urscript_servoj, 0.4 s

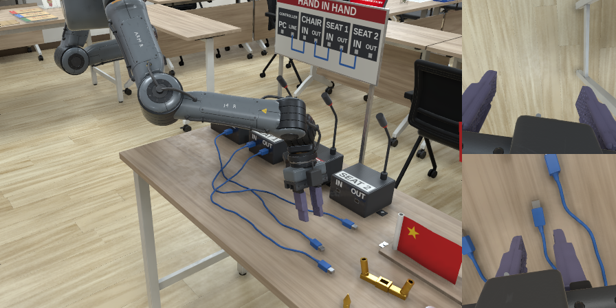R joints 0 45 11 74 -63 -61 131, 386 -635 80, 5 -34 -94, -99 -15 0, 34. L joints -26 -8 12 127 63 -91 -77, 249 350 105, 18 0 -98, 0 -100 0, 94. Torso joints 541. Camera -133 -1447 740, 32 83 -46, 93 -36 0
servoj([-0.0007, 0.7833, 0.1951, 1.2901, -1.1011, -1.0712, 2.2817]) # right
rq_move(164) # right
servoj([-0.4548, -0.1444, 0.2065, 2.2208, 1.0938, -1.5812, -1.3468]) # left
rq_move(0) # left
set_torso([0.541])

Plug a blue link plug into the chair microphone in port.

servoj([0.0183, 0.7973, 0.0908, 1.1746, -0.9043, -0.9787, 2.1496]) # right
